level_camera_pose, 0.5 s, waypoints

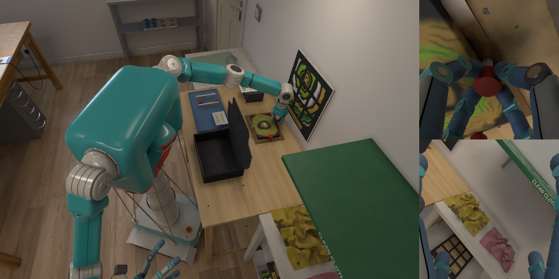R -85 672 118, 78 10 62, 62 5 -79, 126, tips 0 -73 123, 72 0 123, 0 72 123, -72 0 123. L 389 1015 937, 0 100 -1, 90 0 44, 21, tips 0 16 124, 18 0 123, 0 -18 123, -17 0 123. Base. Camera 1058, 0 78 62, 100 0 0
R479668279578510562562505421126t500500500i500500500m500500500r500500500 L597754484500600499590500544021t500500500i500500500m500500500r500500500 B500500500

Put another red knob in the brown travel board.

R479668280578510562562504421126 L597756484500600500590500544006t500493497i491499496m502509496r507499497 B500500499
